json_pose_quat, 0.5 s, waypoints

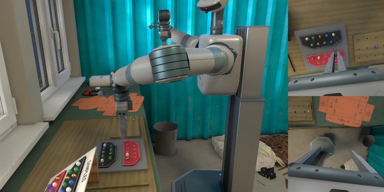R 324 -261 336, 0 0 -100, 0 -100 0, 128. L 493 344 77, 0 -1 -100, 17 -99 1, 11. Base. Camera 300 1240 537, 10 -95 -29, -99 -10 -3
{"right": {"position": [0.324, -0.261, 0.336], "rotation": [0.000, 1.000, 0.000, -0.001], "gripper": 0.128}, "left": {"position": [0.493, 0.344, 0.077], "rotation": [0.004, 0.996, 0.085, 0.001], "gripper": 0.011}, "base": [0.000, 0.000, 0.000]}

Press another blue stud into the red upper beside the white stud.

{"left": {"position": [0.470, 0.400, 0.065], "rotation": [0.000, 0.996, 0.086, -0.001], "gripper": 0.000}}
